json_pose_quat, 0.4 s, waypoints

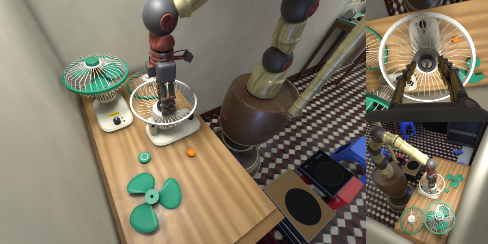R 603 118 191, 0 -1 -100, -11 99 -1, 65. Camera 690 545 614, -23 -59 -78, -95 30 5
{"arm": {"position": [0.603, 0.118, 0.191], "rotation": [0.000, -0.055, 0.998, -0.006], "gripper": 0.065}}

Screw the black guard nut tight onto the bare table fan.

{"arm": {"rotation": [-0.006, -0.466, 0.885, -0.006]}}
